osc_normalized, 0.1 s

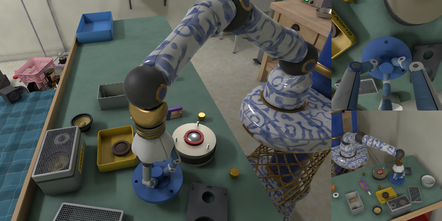R 616 167 950, 0 2 -100, -35 94 2, 26, tips 0 -21 146, 18 10 146, -18 11 147. Base. Camera 684 469 1413, -24 -72 -65, -94 35 -4

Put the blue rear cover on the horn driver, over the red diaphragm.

[-0.075, -0.041, 0.076, 0.000, 0.000, 0.000, 0.85, 0.000, 0.010, -0.009, -0.016, -0.009, -0.013, 0.015, -0.010, -0.012, 0.000, 0.000, 0.000]
